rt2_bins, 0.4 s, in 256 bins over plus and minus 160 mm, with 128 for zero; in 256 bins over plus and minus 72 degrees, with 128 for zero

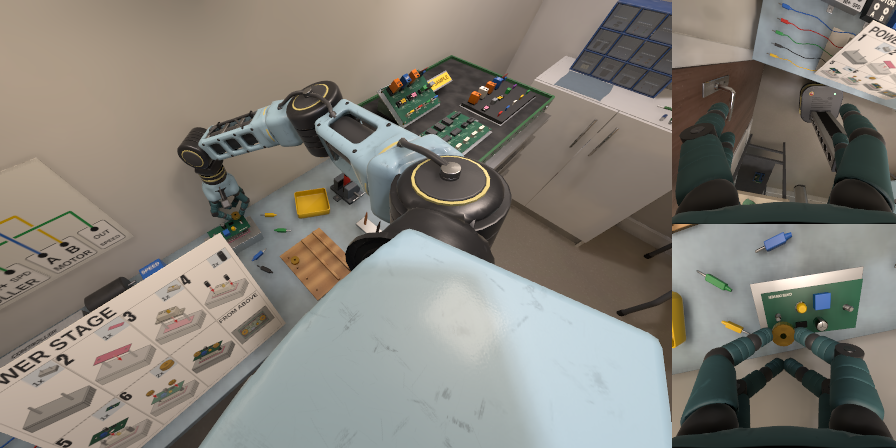R 573 -301 903, 0 0 -100, 52 86 0, 18, tips 19 -18 130, 19 17 130, -19 6 126, -19 -7 127. L 412 410 1269, 0 0 -100, 0 -100 0, 112, tips 19 66 131, 19 -66 131, -19 -66 131, -19 66 131. Base. Head -60 56. Camera 90 -61 1494, 28 -49 -83, -86 -50 0

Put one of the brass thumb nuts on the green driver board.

0 120 128 127 129 129 128 247 128 128 128 128 128 128 128 128 128 128 128 128 128 128 128 128 128 128 0 128 128 128 128 128 128 128 128 128 128 128 128 128 128 128 128 128
